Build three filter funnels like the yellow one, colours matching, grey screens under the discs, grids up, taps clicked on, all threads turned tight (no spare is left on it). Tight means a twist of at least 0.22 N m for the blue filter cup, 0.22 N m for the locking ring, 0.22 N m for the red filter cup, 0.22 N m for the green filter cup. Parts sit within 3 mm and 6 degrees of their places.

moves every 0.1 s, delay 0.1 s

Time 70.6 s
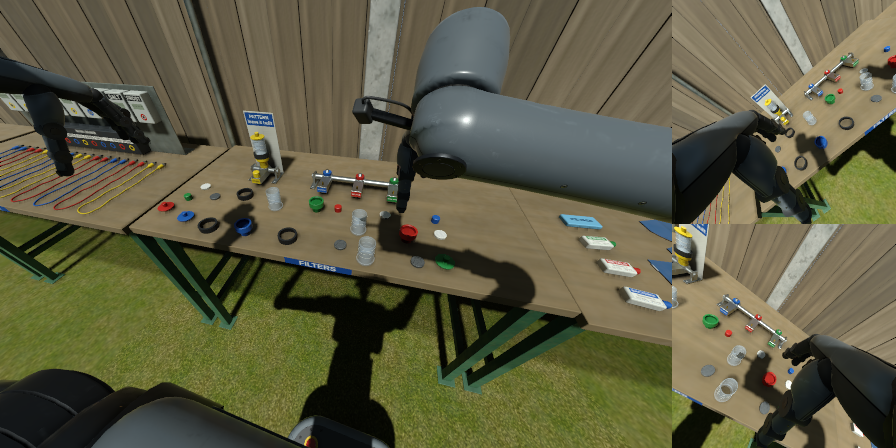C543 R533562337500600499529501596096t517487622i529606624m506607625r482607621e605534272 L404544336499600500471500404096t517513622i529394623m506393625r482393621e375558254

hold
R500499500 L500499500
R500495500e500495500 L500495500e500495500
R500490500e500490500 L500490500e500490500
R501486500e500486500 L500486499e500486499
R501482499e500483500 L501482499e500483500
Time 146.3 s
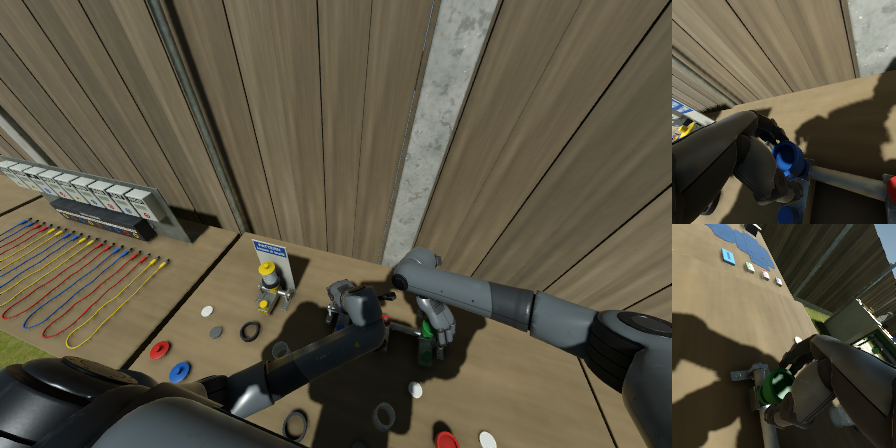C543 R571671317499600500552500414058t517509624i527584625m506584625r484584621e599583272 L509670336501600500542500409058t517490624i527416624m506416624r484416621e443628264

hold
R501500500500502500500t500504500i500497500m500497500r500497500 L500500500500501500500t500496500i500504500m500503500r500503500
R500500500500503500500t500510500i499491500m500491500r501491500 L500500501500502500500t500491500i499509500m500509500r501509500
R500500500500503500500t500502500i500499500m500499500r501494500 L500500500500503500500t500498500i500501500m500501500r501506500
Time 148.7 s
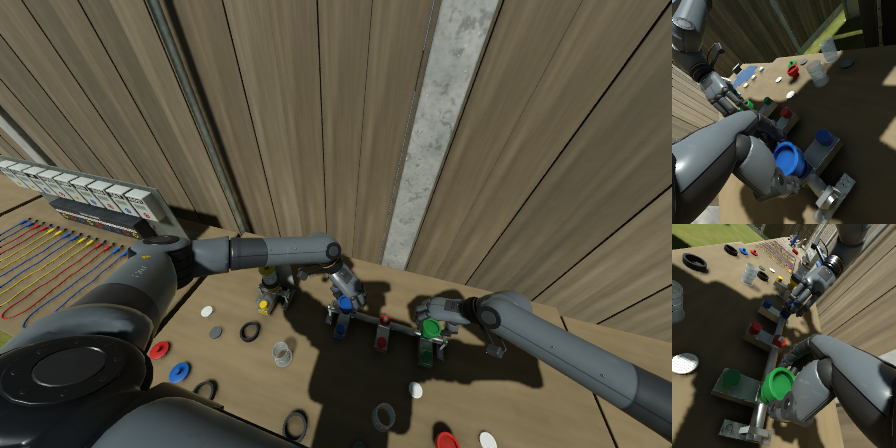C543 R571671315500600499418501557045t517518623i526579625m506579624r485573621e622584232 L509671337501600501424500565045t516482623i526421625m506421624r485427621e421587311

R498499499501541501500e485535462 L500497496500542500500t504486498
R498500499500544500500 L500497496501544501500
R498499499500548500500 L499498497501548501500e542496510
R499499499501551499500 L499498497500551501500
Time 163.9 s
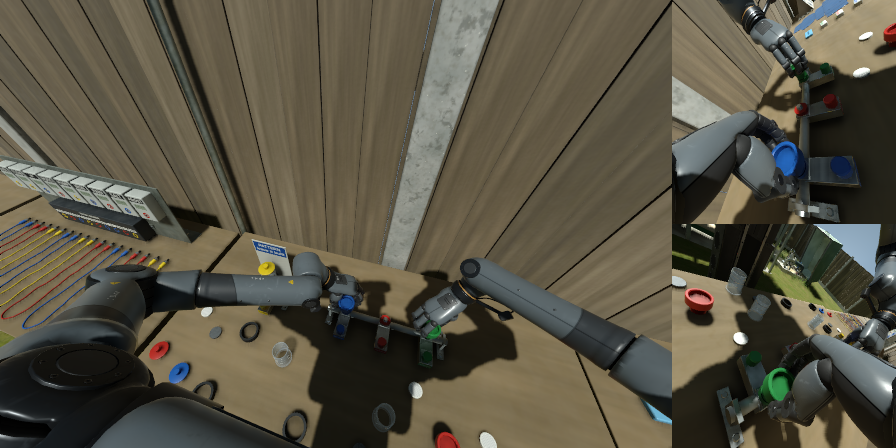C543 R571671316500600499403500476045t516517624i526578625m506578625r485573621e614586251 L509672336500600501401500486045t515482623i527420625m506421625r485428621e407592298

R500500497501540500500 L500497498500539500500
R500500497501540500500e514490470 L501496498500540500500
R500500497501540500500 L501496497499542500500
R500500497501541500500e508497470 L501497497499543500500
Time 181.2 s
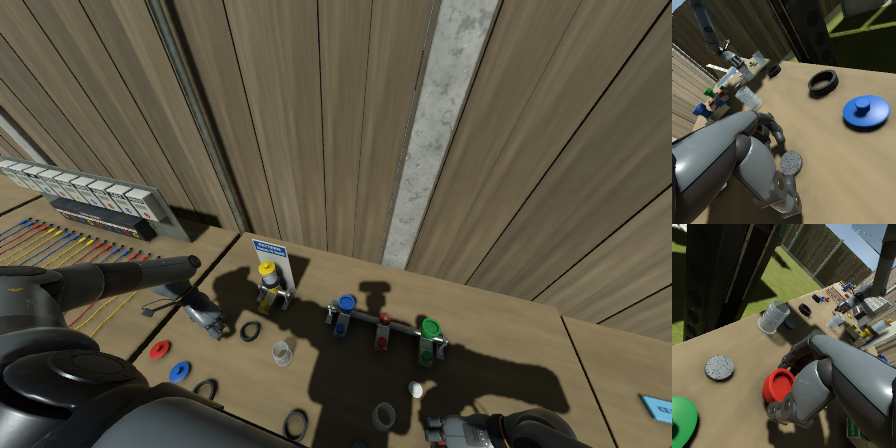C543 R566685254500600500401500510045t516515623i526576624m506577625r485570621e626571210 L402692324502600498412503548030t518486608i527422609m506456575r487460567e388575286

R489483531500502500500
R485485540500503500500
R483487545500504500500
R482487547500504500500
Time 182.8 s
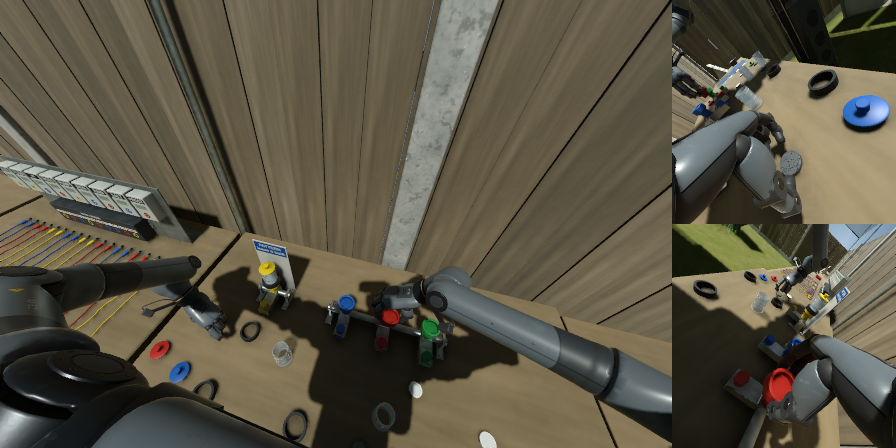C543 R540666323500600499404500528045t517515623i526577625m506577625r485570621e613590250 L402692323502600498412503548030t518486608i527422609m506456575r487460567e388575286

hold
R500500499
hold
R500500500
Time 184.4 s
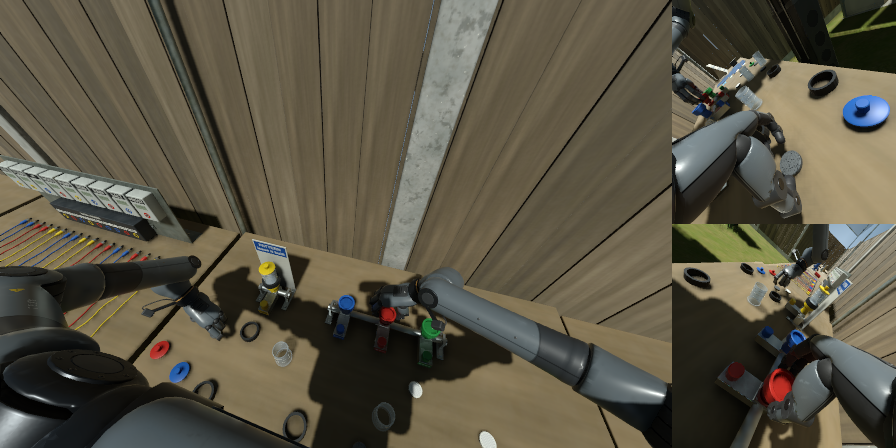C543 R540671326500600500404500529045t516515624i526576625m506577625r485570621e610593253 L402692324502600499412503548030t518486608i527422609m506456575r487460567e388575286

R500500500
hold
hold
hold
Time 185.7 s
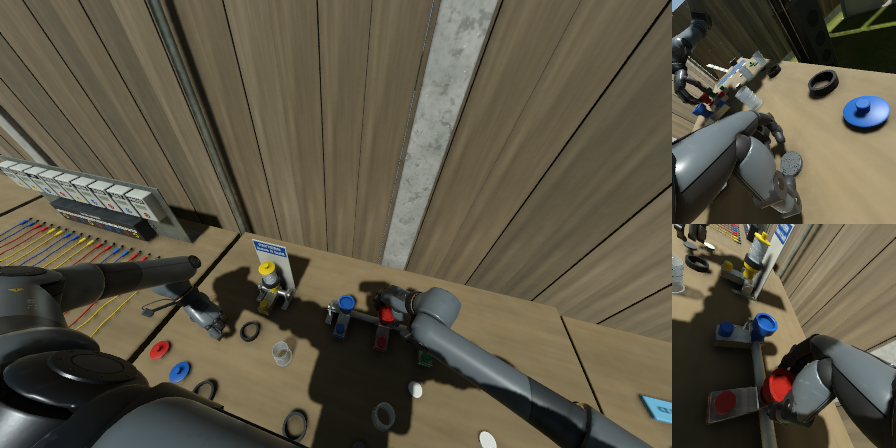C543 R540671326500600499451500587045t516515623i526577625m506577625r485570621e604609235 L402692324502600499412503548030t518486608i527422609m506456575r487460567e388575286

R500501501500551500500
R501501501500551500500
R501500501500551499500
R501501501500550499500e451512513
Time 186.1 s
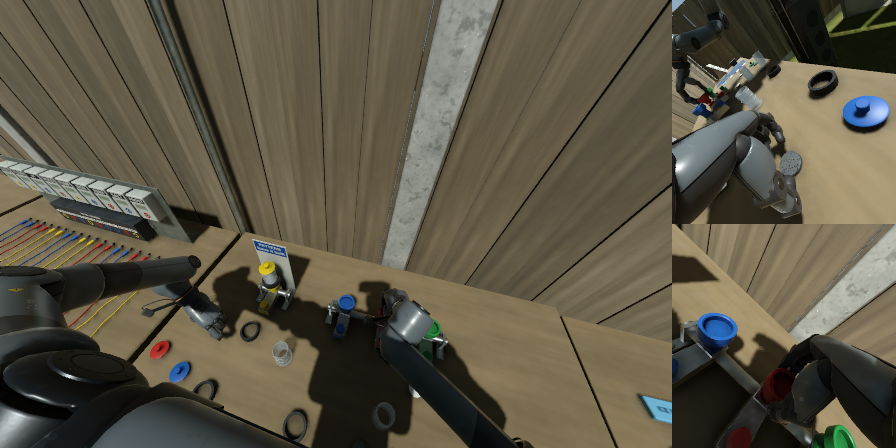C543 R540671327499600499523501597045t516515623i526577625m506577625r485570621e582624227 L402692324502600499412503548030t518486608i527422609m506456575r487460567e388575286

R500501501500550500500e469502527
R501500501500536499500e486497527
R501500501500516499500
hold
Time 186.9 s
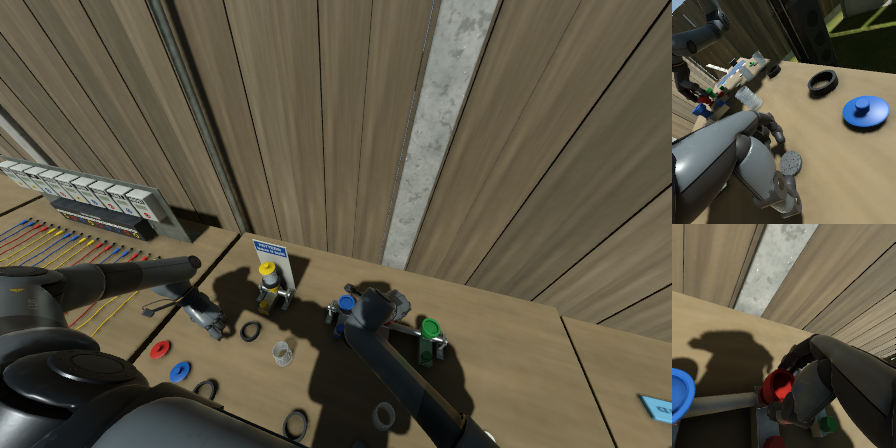C543 R540672327500600500580500560045t516515623i526576625m506577625r485570621e567627236 L402692324502600499412503548030t518486608i527422609m506456575r487460567e388575286

R500500500500499500500t500499500i500502500m500502500r500502500
R500500500500480500500t501499500i500503500m500503500r500503500
R500501500500458500500t501499500i500503500m500503500r500503500e546492487
R501501499500447500500t500495500i501506500m500506500r499509500
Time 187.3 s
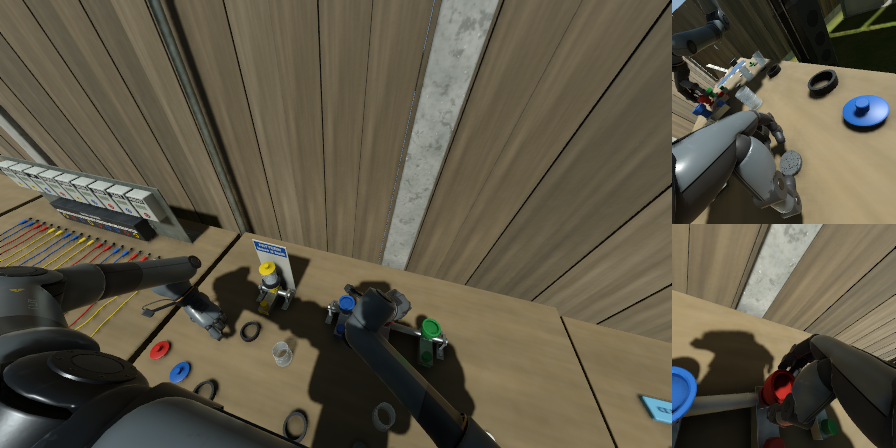C543 R540671327500600500574500567050t516512623i526578625m506579625r485571621e570627234 L402692323502600498412503548030t518486608i527422609m506456575r487460567e388575286

R501500498500445500500t500495500m500505499r499512500e558477492
R500499498500445500500t501497500
R499499499500445500500t501501500
R498499499500445501500e549454521
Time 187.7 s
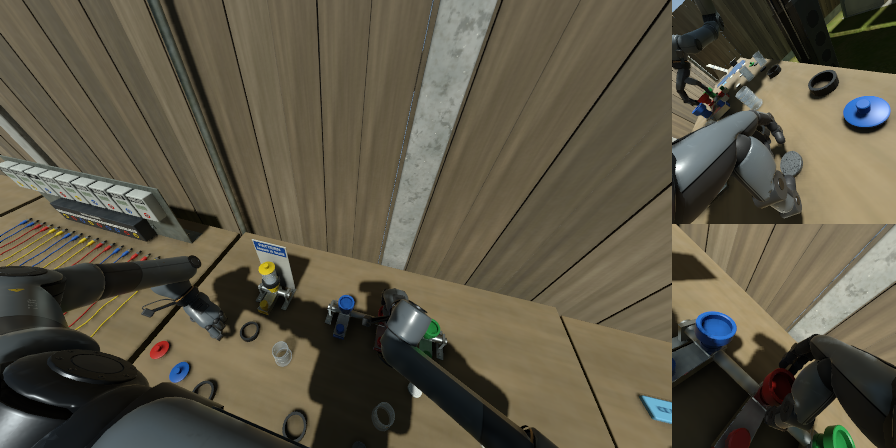C543 R540672327501600500504500600060t516507623i527584625m506584625r484583621e593618232 L402692324502600499412503548030t518486608i527422609m506456575r487460567e388575286

R499499499500446501500
R502499499500451501500m500499500
R502500500499457501500
R502500500499461500500
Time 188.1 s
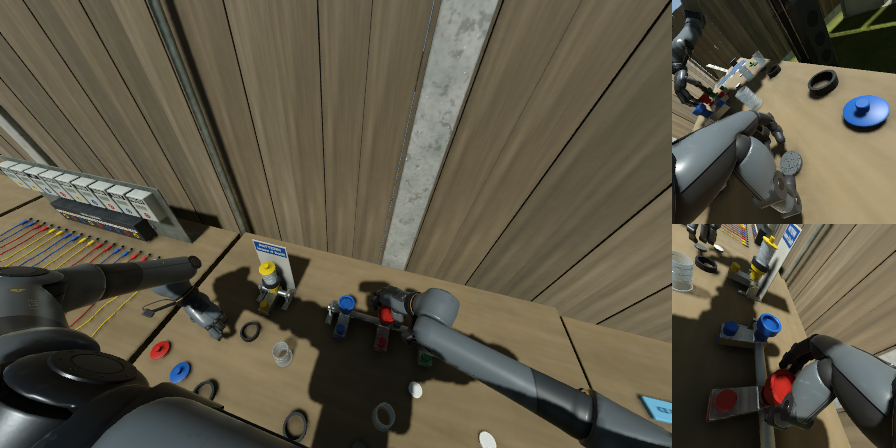C543 R539672326501600500433500574059t517509623i527584625m506585624r484584621e611598243 L402692324502600498412503548030t518486608i527422609m506456575r487460567e388576286

R502499500500462500500e498467538
R501499500500461500500
R500499499499457500500
R500498499499452500500
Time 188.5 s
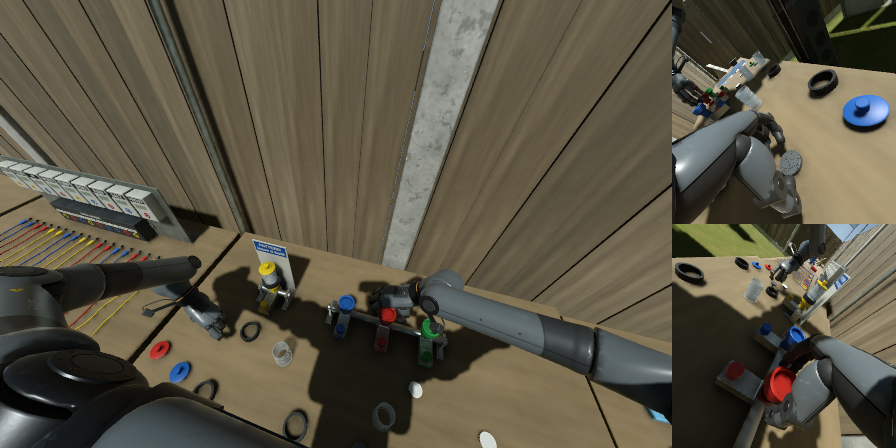C543 R541672326501600501404501526058t517509623i527584625m506584624r484584621e611583259 L402692323502600498412503548030t518486608i527422609m506456575r487460567e388575286

R499498499499447500500
R499499500499445500500
R499499500499444500500e457500535
R499499500499444499500
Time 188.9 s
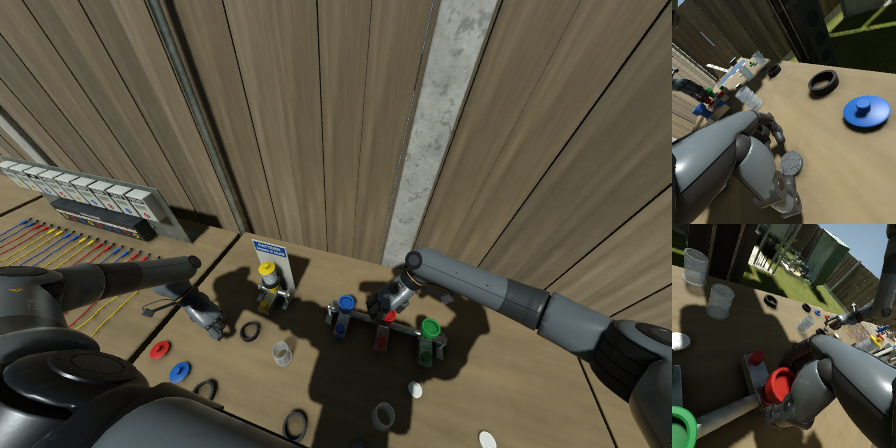C543 R541672326500600501411501454058t517509623i527584625m506584624r484584621e599585271 L402692324502600499412503548030t518486608i527422609m506456575r487460567e388575286

R500499500499445499500
R500499500499445499500e459496522
R500499500500445499500
R500499501500445499500
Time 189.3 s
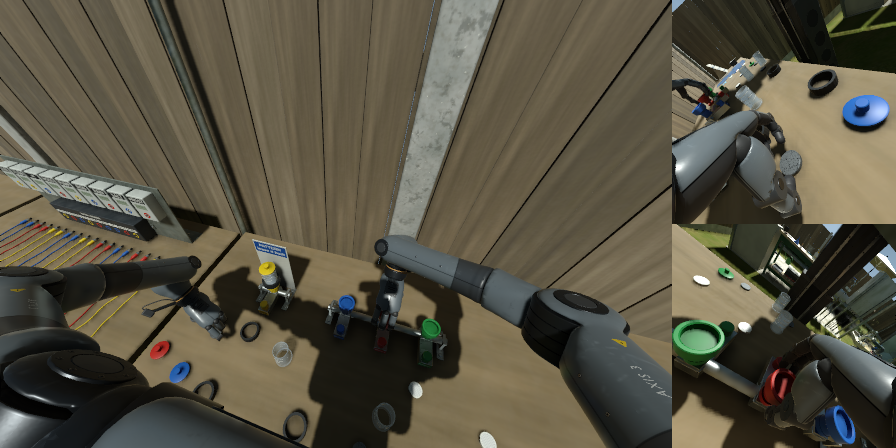C543 R541672326499600500472500404058t517509623i527584625m506584624r484584621e581584283 L402692323502600498412503548030t518486608i527422609m506456575r487460567e388576286

R500500501500445498500e479492510
R500499500500445498500
R500499500500455499500
R500500500500476499500
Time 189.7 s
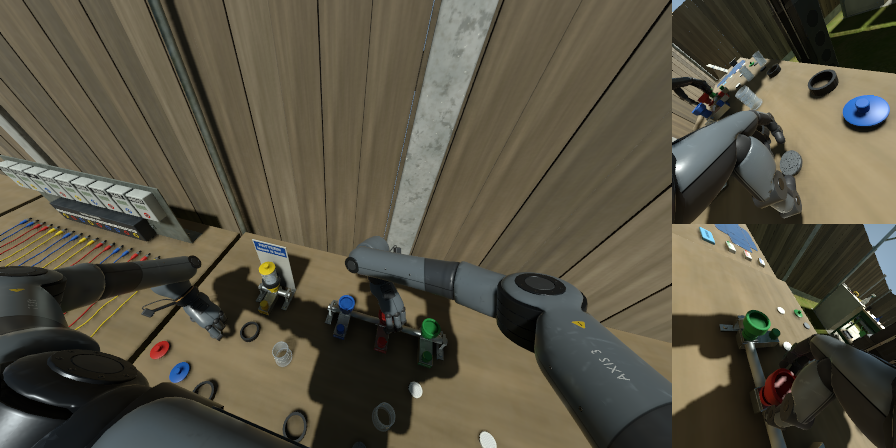C543 R541672327500600500550500413058t517509623i527584625m506584624r484584621e573581287 L402692323502600498412503548030t518486608i527422609m506456575r487460567e388575286

hold
hold
hold
R500499500500501500500t500506500i500495500m500495500r500495500
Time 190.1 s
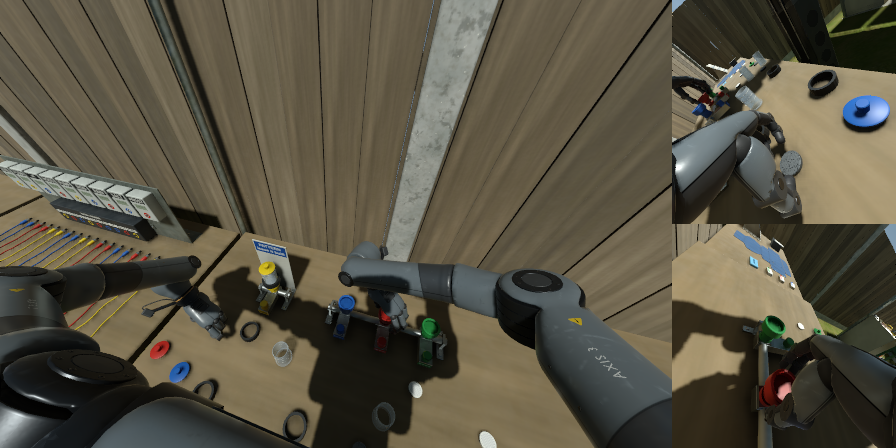C543 R541672327500600500567500426058t517509623i527584625m506584624r484584621e572580287 L402692324502600498412503548030t518486608i527422609m506456575r487460567e388575286

R500499499500502500500t500511500i499489500m500489500r501489500
R500500499500503500500t500503500i500499500m500499500r501494500
R501500500500503500500t500507500i500498500m500500499r500496500
R500500500500503500500t501513498i500497499m500499499
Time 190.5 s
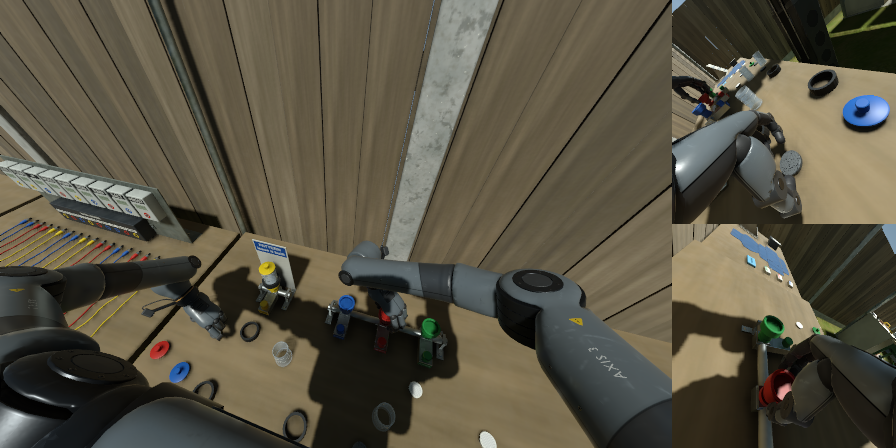C543 R541671327501600500565500424047t517514624i526577625m506578625r485576621e573580287 L402692324502600498412503548030t518486608i527422609m506456575r487460567e388575286

R501500499500507500500t501516498i500493499m500497499
R501500498500525501500
R501500498500544501500t502516498i499492499m500494500r500497500e505506496
R501500497500554501500
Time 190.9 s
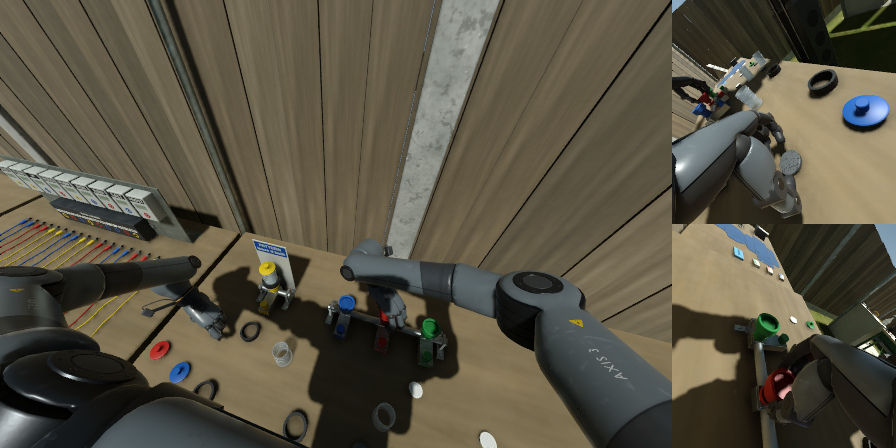C543 R541671327500600500552500414046t516516623i526578624m506579624r485575621e573582286 L402692323502600498412503548030t518486608i527422609m506456575r487460567e388575285

R501501497500556501500
R500501498500556501500e528505487
R499501498500556501500
R499501498500556501500e541503478
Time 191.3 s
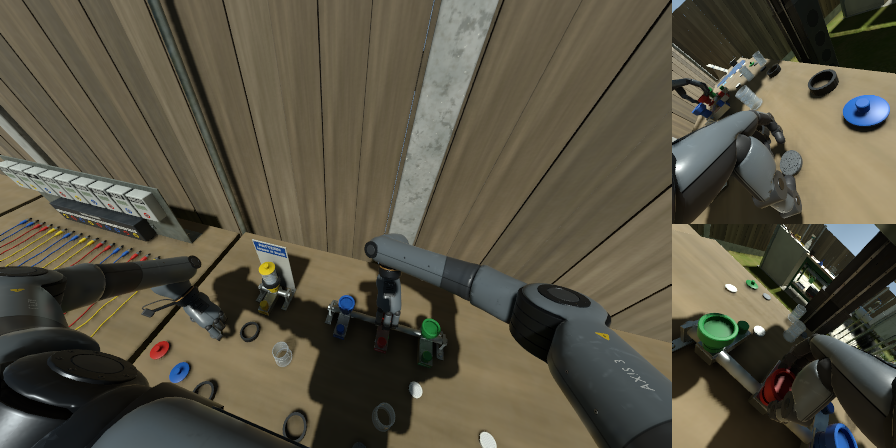C543 R541672326501600500474501403045t516516624i526577624m506579625r485573621e581584283 L402692323502600498412503548030t518486608i527422609m506456575r487460567e388576286

R499500499500556501500
R499500499500556501500
R499501500501556501500e541498466
R499501500501553501500
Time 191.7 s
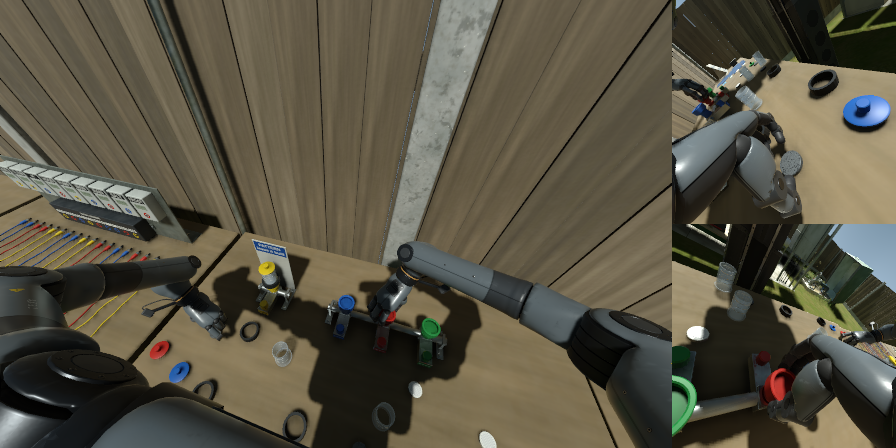C543 R541672326501600500412501453045t516516624i526577624m506579625r485573621e598585272 L402692324502600498412503548030t518486608i527422609m506456575r487460567e388575286

R500501501501550501500
R500501501501546501500
R500501501501542501500e515510470
R499500501501539501500
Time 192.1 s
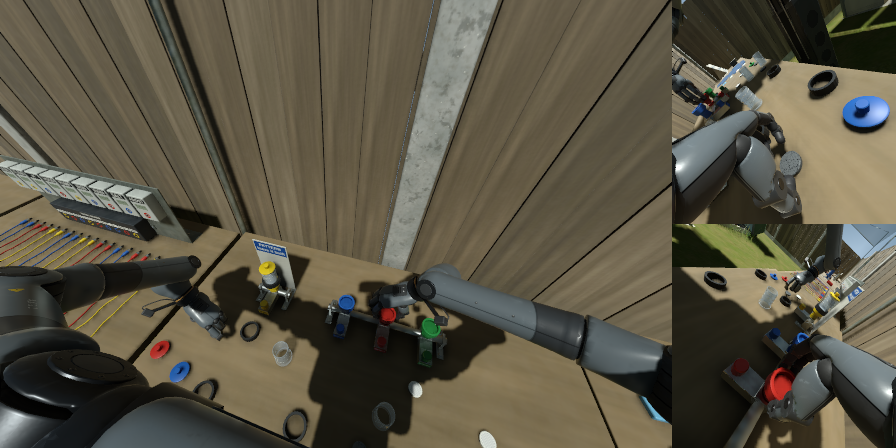C543 R540672326501600499403501525045t517517624i526578624m506579625r485573621e611583260 L402692324502600499412503548030t518486608i527422609m506456575r487460567e388575286

R499500501501540501500
R499500502501541501500
R499500502501544500500
R499500502501550500500
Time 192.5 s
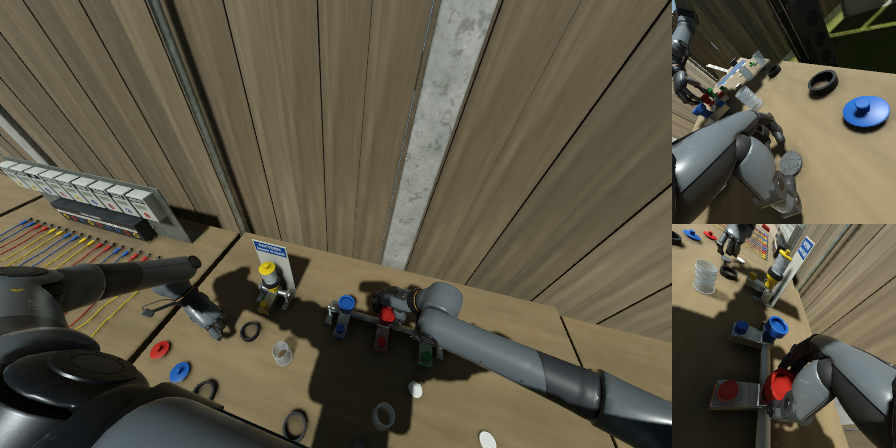C543 R540672326500600499434501575045t517517624i526578624m506579625r485573621e611596245 L402692324502600499412503548030t518486608i527422609m506456575r487460567e388576286

R500500503501555500500
R501500503501556499500
R502500503501556499500
R502500503501557499500t500516497m500494498e443528503
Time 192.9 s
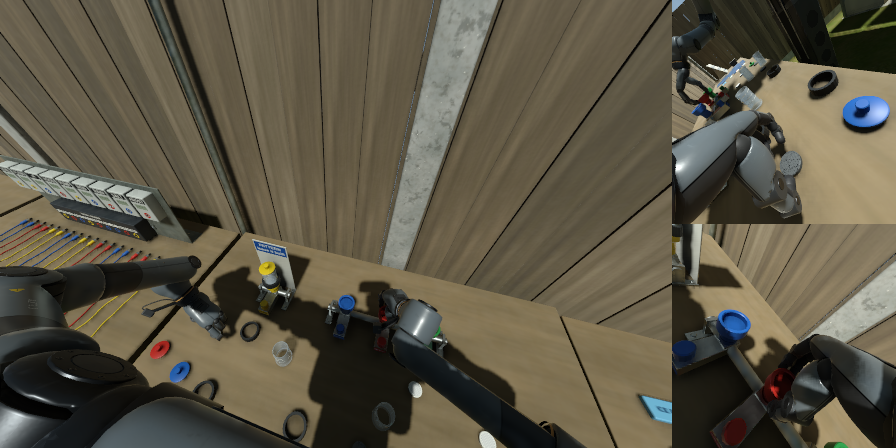C543 R540672327499600499504501600045t517517624i526577624m506579625r485573621e594617232 L402692324502600499412503548030t518486608i527422609m506456575r487460567e388576286

R502500502500557499500
R503500502500556499500e446511521
R502500501500549499500
R502500500500528499500
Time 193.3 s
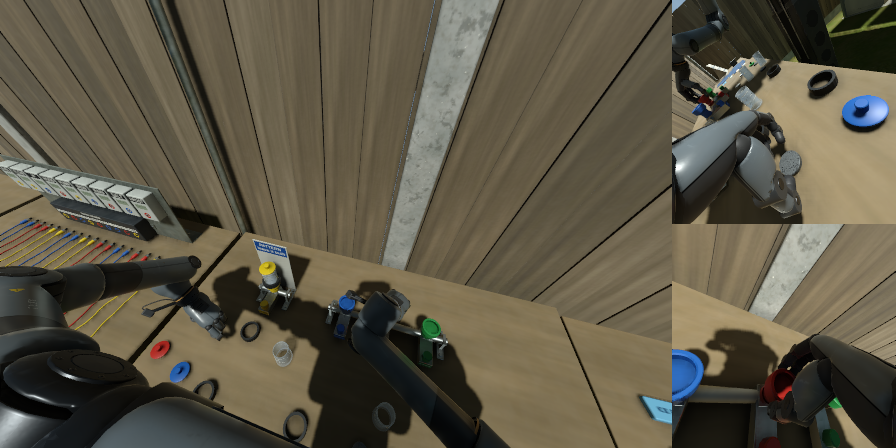C543 R540672327499600500576501564045t516516624i526577624m506578624r485573621e571626235 L402692324502600499412503548030t518486608i527422609m506456575r487460567e388575286

R502500499500510499500
hold
hold
R501500499500500500500
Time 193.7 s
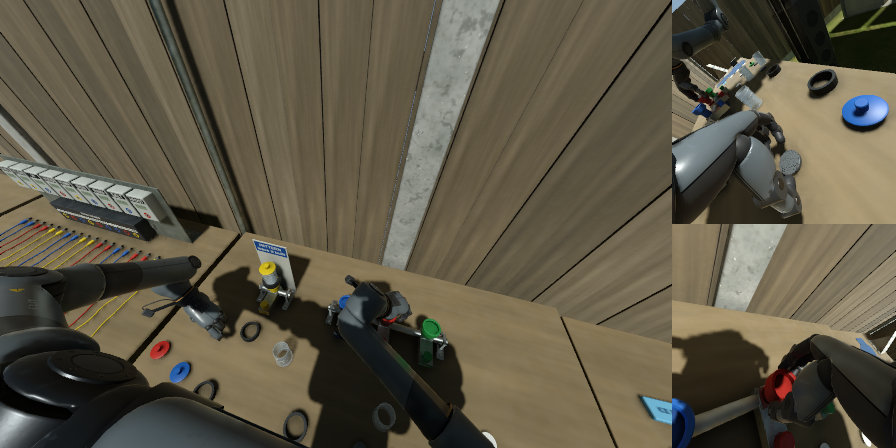C543 R540672327500600500590500543045t515516623i526577624m506578624r485573621e563627238 L402692323502600498412503548030t518486608i527422609m506456575r487460567e388575286

hold
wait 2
R502500500t502513498i500495499m500496499
R502500500500501499500t501504500i500498500m500499500
R502499499500502499500t500499500i500501500m500501500r500501500
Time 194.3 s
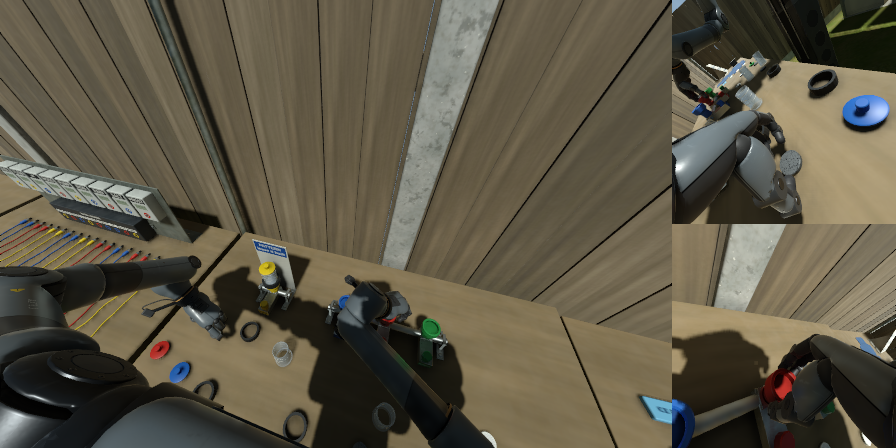C543 R540672327500600500591500542045t516516623i526577624m506578624r485573621e563627239 L402692323502600498412503548030t518486608i527422609m506456575r487460567e388576286

R502500499500499500500i500502500m500502500r500502500
R502500500500480500500t500499500i500502500m500502500r500503500
R501500500500459500500t500499500i500503500m500503500r500503500
R500500499500449499500t499495500i500505500m500505500r499507500e555491483
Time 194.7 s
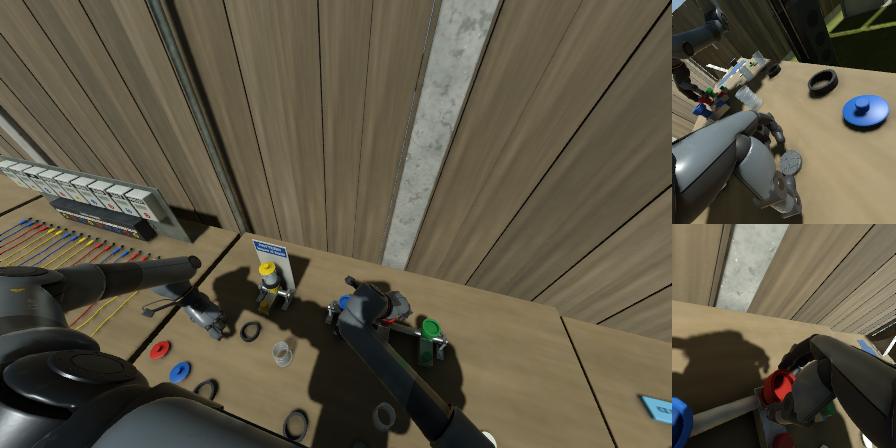C543 R541672327500600500587500550050t516513624i526578624m506580624r485574621e566627237 L402692323502600498412503548030t518486608i527422609m506456575r487460567e388576286

R500500498500446500500t500496500m500503500r499509500
R500499499500446500500
R499499499500446500500t501500500e554471498
R497499499500446500500i500501500
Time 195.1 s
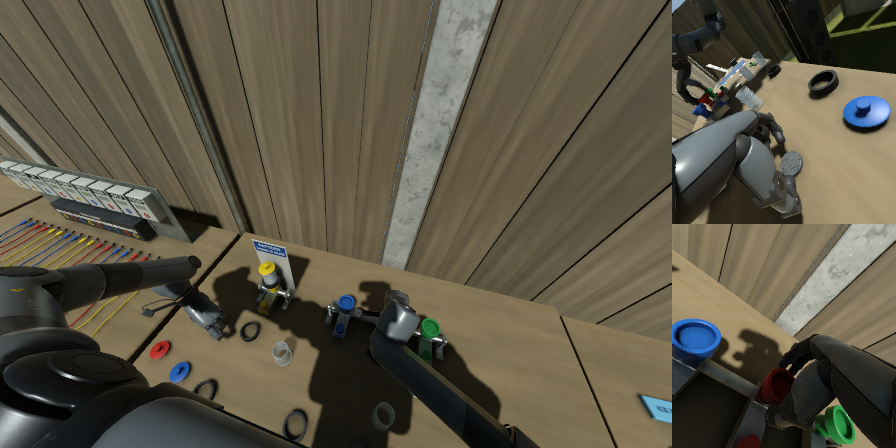C543 R540672327501600500528500596058t516508624i527583624m506584624r484583621e587621232 L402692324502600499412503548030t518486608i527422609m506456575r487460567e388576286

R498499499500446500500 L499500500
R499499499500447501500
R500499499500449501500
R501499500500454501500
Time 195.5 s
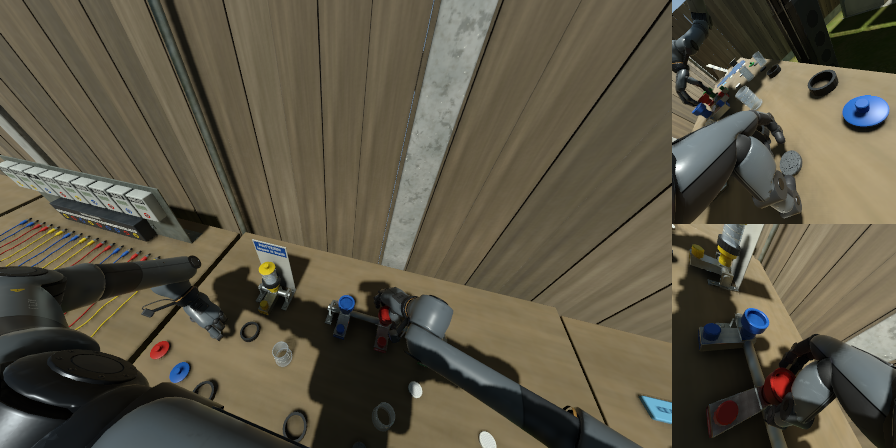C543 R540672326501600500453501588058t517509624i527584624m506584624r484584621e607605239 L402692324502600498412503548030t518486608i527422609m506456575r487460567e388576286

R501498500500459501500
R502498500500462500500
R502499500500463500500 L500500500
R500499500499462500500
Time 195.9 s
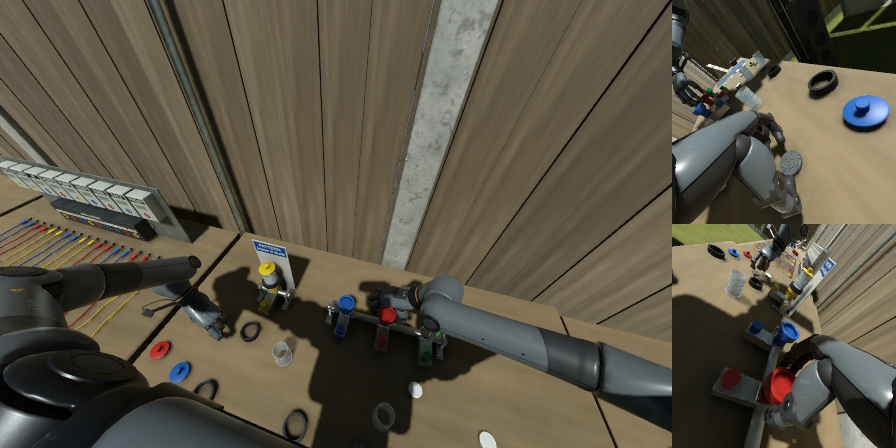C543 R540672326501600500410501544058t517509624i527584624m506584624r484584621e613584256 L402692323502600498412503548030t518486608i527422609m506456575r487460567e388575286

R499498499499459500500
R499498499500454500500
R499499499500449500500
R499499500499447500500
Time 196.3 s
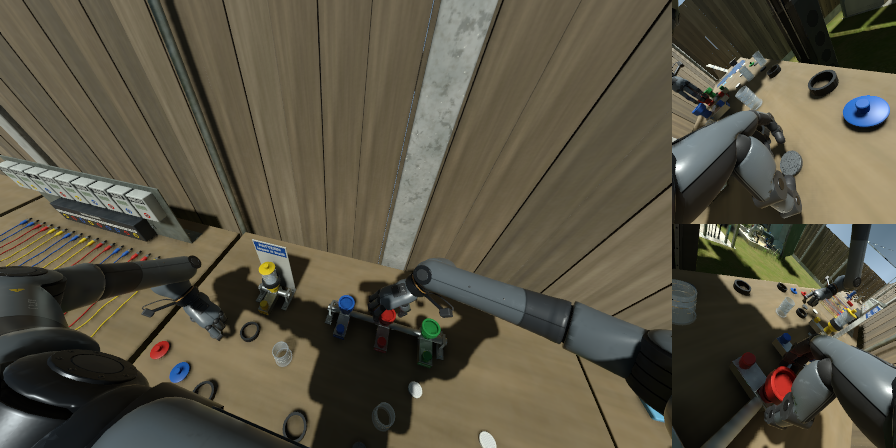C543 R541672326501600500401501486058t517509624i527584624m506584624r484584621e605583267 L402692324502600499412503548030t518486608i527422609m506456575r487460567e388575286

R499499501499446500500e457502533
R499499500499446500500
R499499500500447499500
R499500500500447499500e461495521
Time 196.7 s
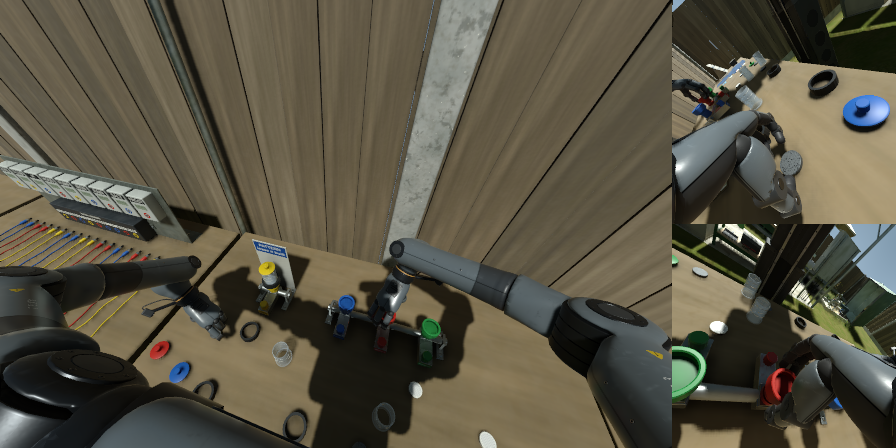C543 R541672326500600500439500421058t517509624i527584624m506584624r484584621e589584279 L402692323502600498412503548030t518486608i527422609m506456575r487460567e388575286

R500500501500446499500
R500499501500446499500
R499499501500447499500e481493509
R499499501500447499500
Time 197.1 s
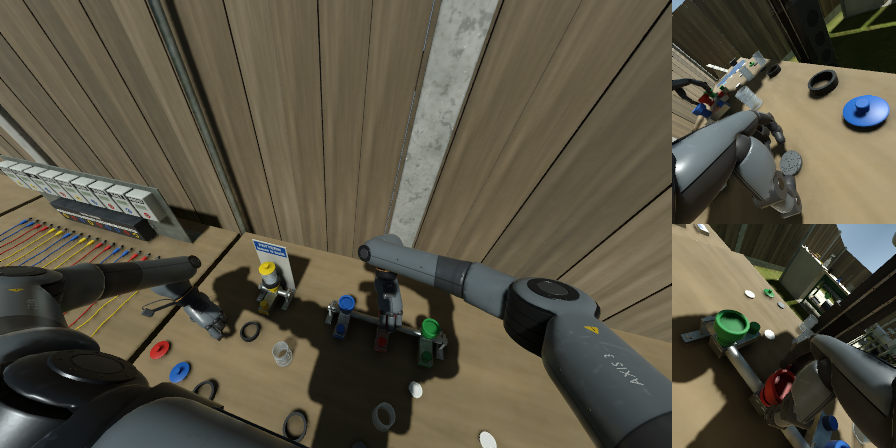C543 R541672326500600500512500401058t517509624i527584624m506584624r484584621e575583286 L402692324502600498412503548030t518486608i527422609m506456575r487460567e388575286

R499500500500455499500
R500500499500475500500
hold
hold
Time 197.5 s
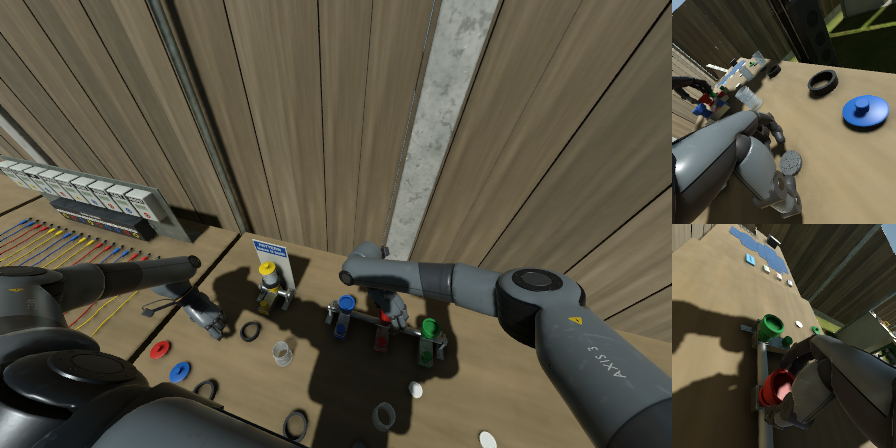C543 R541672327500600500567500425058t517509624i527584624m506584624r484584621e573580288 L402692324502600498412503548030t518486608i527422609m506456575r487460567e388575286

hold
R499500500500501500500t500505500i500495500m500496500r500496500
R499500500500502500500t500510500i499489500m500490500r501490500
R500500500500503500500t500502500i500498500m500500501r501494500
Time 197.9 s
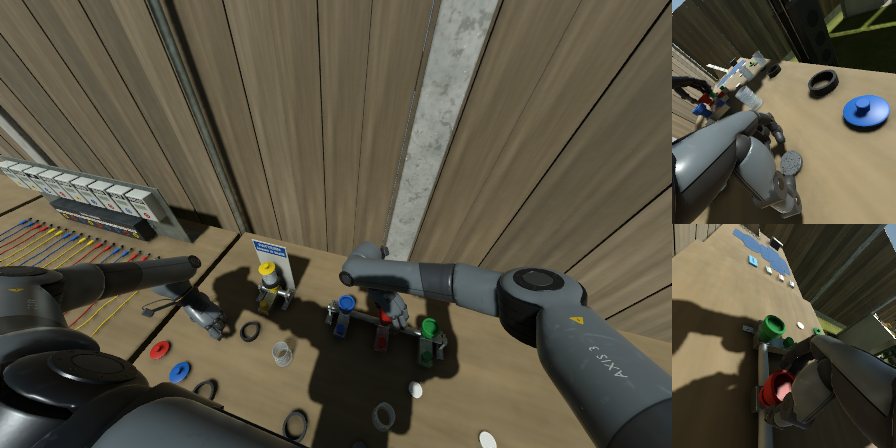C543 R541672327500600500567500425056t517510624i527583624m506583624r484584621e573580287 L402692323502600498412503548030t518486608i527422609m506456575r487460567e388575286

R501500500500503500500t500507499i500498500m500499500r500495500
R501500500500503500500t501512498i500496499m500499499
R501500499500506500500t501516498i499493499m500497499r500499500
R501500498500524500500e500502499
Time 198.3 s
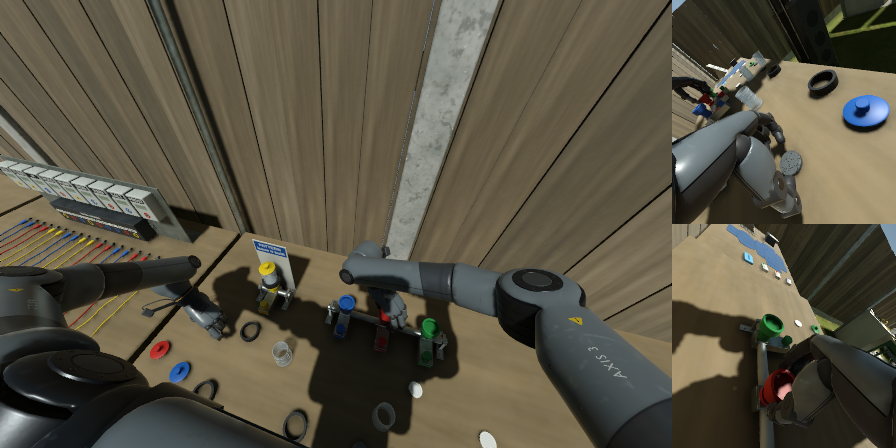C543 R541672327500600500563500423047t516515623i526578624m506579624r485576621e573580287 L402692324502600498412503548030t518486608i527422609m506456575r487460567e388575286

R501500498500544500500t502516498i499492499m500494499r500497500
R501500498500554501500i499491499
R501500497500556501500r500497500e522506491
R500500498500556501500
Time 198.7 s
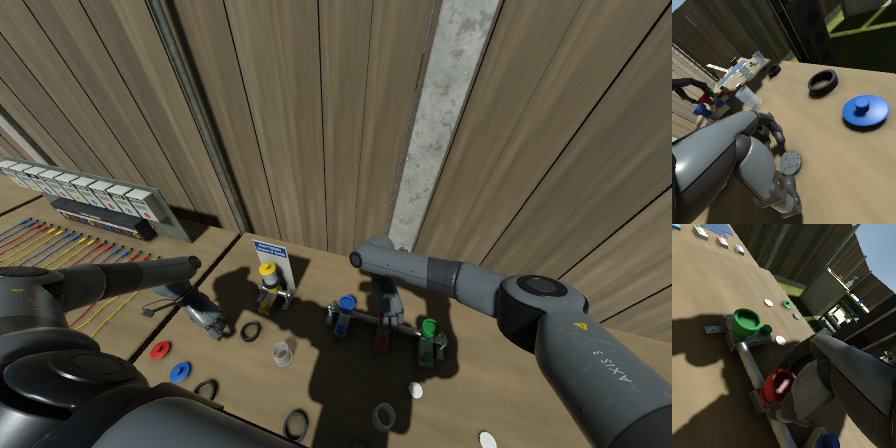C543 R541672326500600500515500401045t516516623i526577624m506579624r485573621e575583286 L402692323502600498412503548030t518486608i527422609m506456575r487460567e388576286

R500500498500556501500
R499500498500556501500e541503478
R499500499500555501500
R499500500500555501500
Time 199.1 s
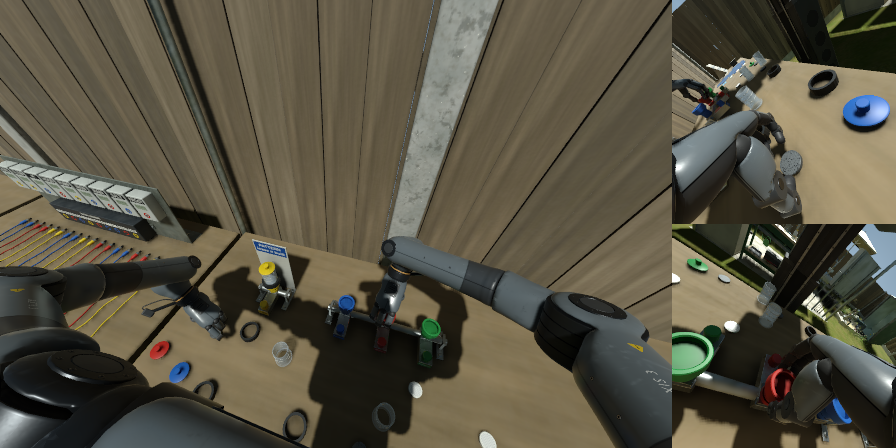C543 R541672326501600500437501422045t516516623i526577624m506579624r485572621e589584279 L402692324502600498412503548030t518486608i527422609m506456575r487460567e388576286

R500500500501555501500e542495467
R500500500501552501500
R500500501501548501500
R500500501500544501500
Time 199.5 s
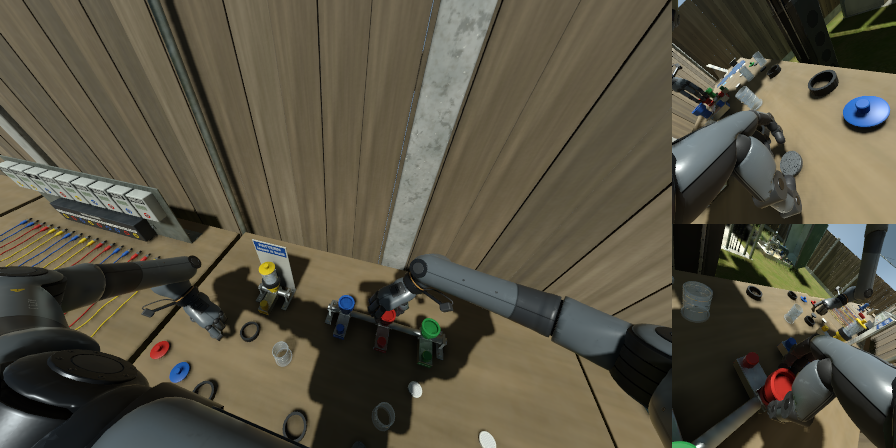C543 R540672326501600500400501491045t516516623i526577624m506579624r485572621e606583266 L402692324502600499412503548030t518486608i527422609m506456575r487460567e388576286

R500500501500540501500e516506474
R500500501501538501500
R499500501501538501500
R499500501501540500500
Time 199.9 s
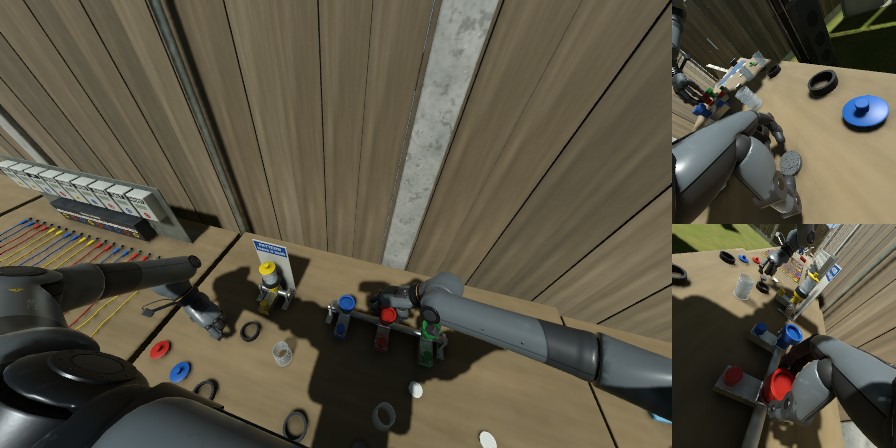C543 R540672326500600499413501550045t517516623i526577625m506579624r485572621e613585255 L402692324502600498412503548030t518486608i527422609m506456575r487460567e388575286

R499500502500542500500
R500500502501547500500
R501500502501553500500
R501500503501556500500
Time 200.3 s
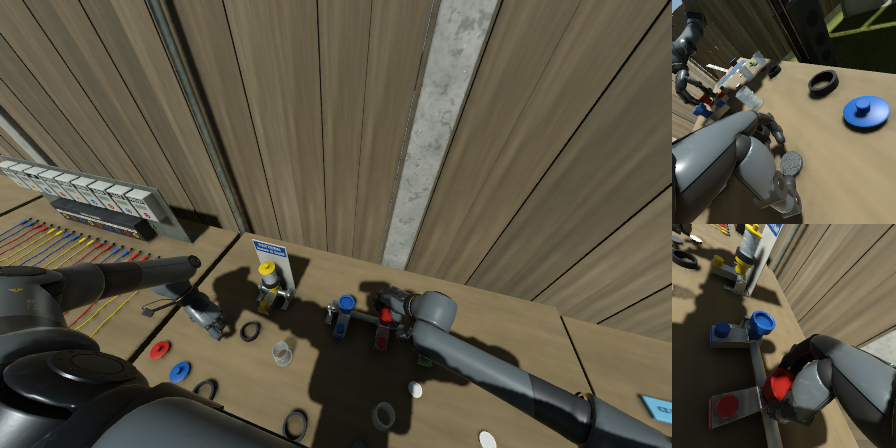C543 R539672326500600499459501591045t517516624i526577625m506579624r485572621e607604239 L402692324502600499412503548030t518486608i527422609m506456575r487460567e388575286

R502500503501556499500
R502500502501556499500e444530500
R502500502500556499500
R502500502500556500500e445514519
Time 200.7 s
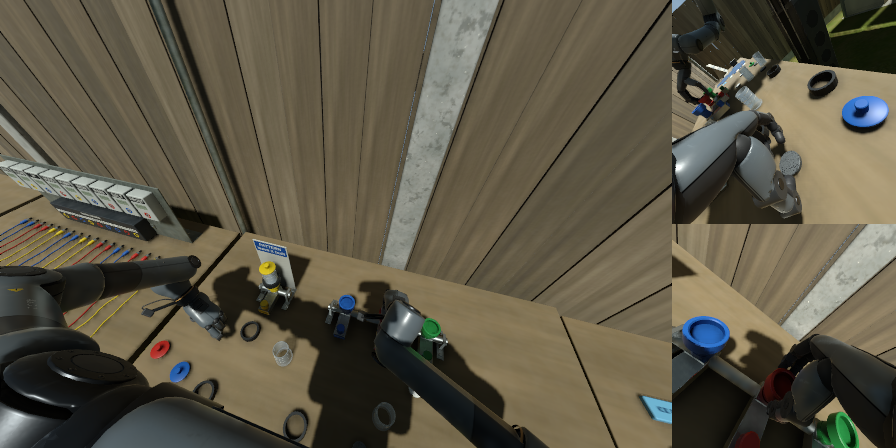C543 R540672327499600500539501592045t517516624i526577625m506578624r485572621e586622232 L402692324502600499412503548030t518486608i527422609m506456575r487460567e388575286

R502500501500553499500
R502499500500534499500t500517497e468502517
R501499500500513499500
hold
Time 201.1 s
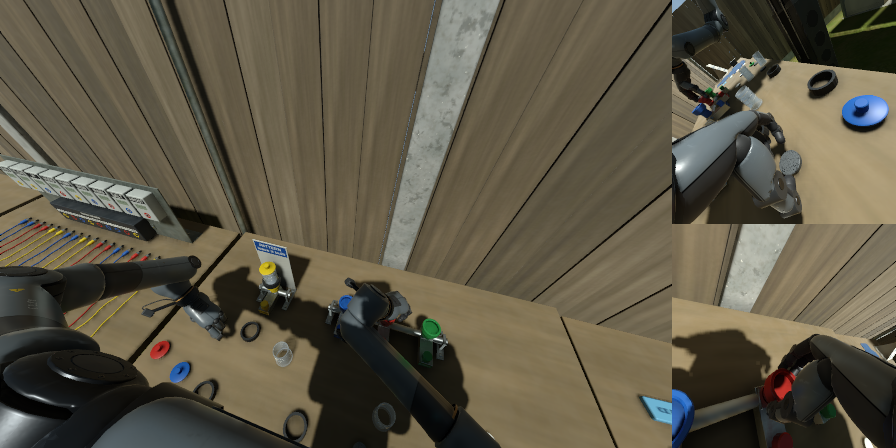C543 R541672327500600500589500545045t517516624i526576624m506578624r485572621e566626239 L402692323502600498412503548030t518486608i527422609m506456575r487460567e389575285

hold
R501500499500500500500
hold
hold
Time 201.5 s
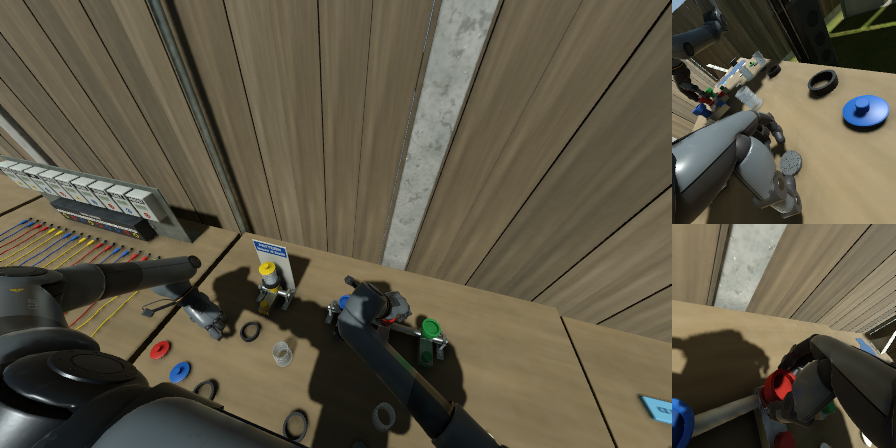C543 R540672327500600500591500542045t516516623i526576624m506578624r485572621e564626239 L402692324502600498412503548030t518486608i527422609m506456575r487460567e388575286

hold
R502499499500500500500t501515498i500493499m500496500
R502499500500501500500t500507500i500497500m500498500
R502499500500502500500t500499500i500501500m500500499
R502500500500498500500m500501500r500501500
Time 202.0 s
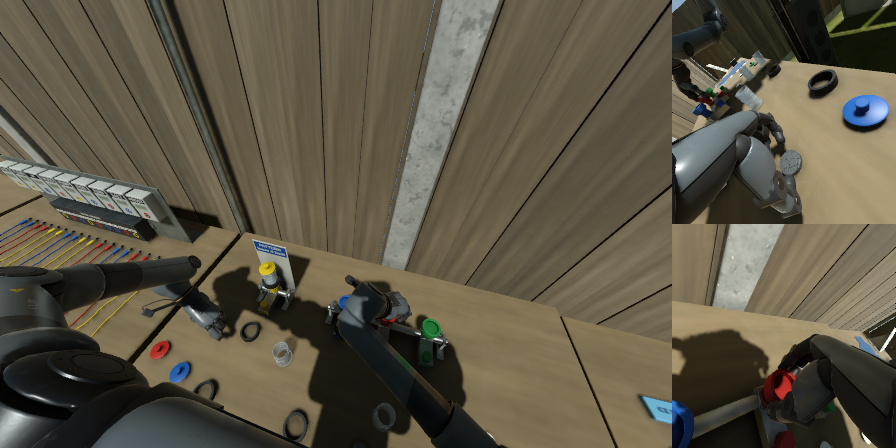C543 R540672327500600500591500541046t516515624i526576625m506578625r485572621e564626239 L402692323502600498412503548030t518486608i527422609m506456575r487460567e388575286

R501500500500479500500t500499500i500502500m500502500r500502500
R500500500500458500500i500503500m500503500r500503500
R500500499500448499500t499498500i500504500m500505500r500505500e555489484
R499500499500446500500t500497500i500505500r499510500
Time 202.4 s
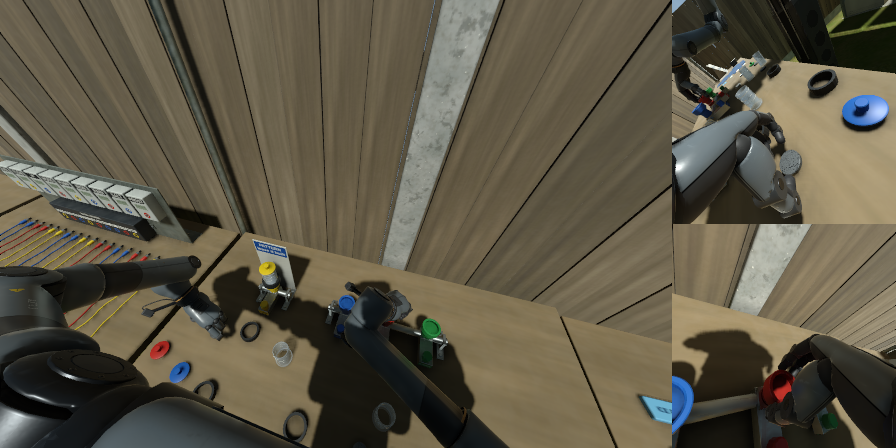C543 R541672327500600500577500564051t517511624i526579625m506580624r485574621e572626236 L402692323502600498412503548030t518486608i527422609m506456575r487460567e389575286

R499500499500446500500
R498500499500445500500e554470499
R497500499500445500500i500501500
R498499499499446501500t500501500 L499500500
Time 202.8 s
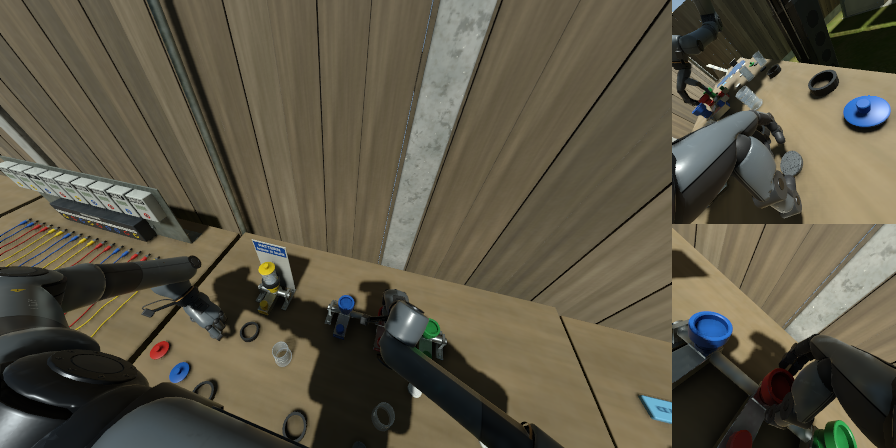C543 R540673327501600500510500600058t516509624i527583625m506584624r484583621e594617233 L402692324502600498412503548030t518486608i527422609m506456575r487460567e388576286

R498499498499447501500t500501500
R499499498500448501500e532443539
R501499498500455501500
R502499500500462501500
